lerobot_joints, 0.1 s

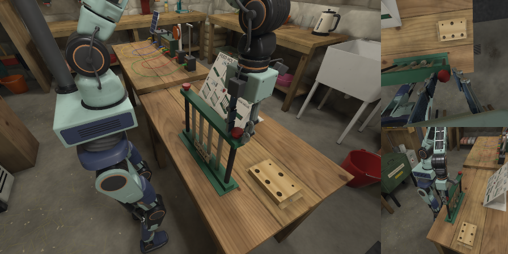R joints 2 33 -57 110 34 55 97, 337 -326 291, 0 0 -100, 13 -99 0, 48. Torso joints 444. Base. Camera 52 -593 621, 34 68 -65, 89 -46 -1
{"j1.pos": 2.3, "j2.pos": 33.4, "j3.pos": -56.7, "j4.pos": 110.4, "j5.pos": 34.1, "j6.pos": 54.7, "j7.pos": 96.9, "grip.pos": 35, "t1.pos": 443.7, "forward.pos": 0.0, "left.pos": 0.0, "turn_left.pos": 0.0}

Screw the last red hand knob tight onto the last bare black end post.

{"j1.pos": 6.8, "j2.pos": 30.1, "j3.pos": -49.9, "j4.pos": 110.5, "j5.pos": 28.8, "j6.pos": 52.4, "j7.pos": 73.4, "grip.pos": 35, "t1.pos": 443.7, "forward.pos": 0.0, "left.pos": 0.0, "turn_left.pos": 0.0}
